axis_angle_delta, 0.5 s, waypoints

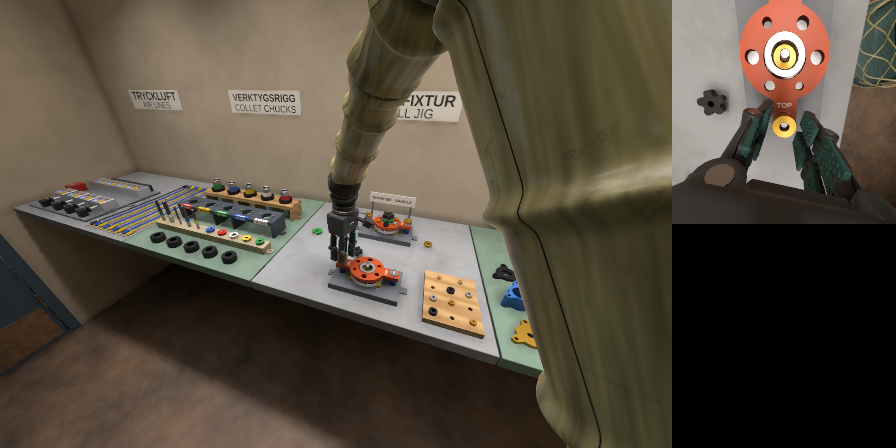R 703 -49 93, -1 0 -100, -77 63 1, 37. Base. Head -2 31. Camera 140 -4 535, 86 -4 -51, -4 -100 0

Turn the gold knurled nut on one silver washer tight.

position: 0.0 0.0 0.0; rotation: 0.00 0.00 1.00 36.0
base: 0.0 0.0 0.0
head: 0.1 0.0
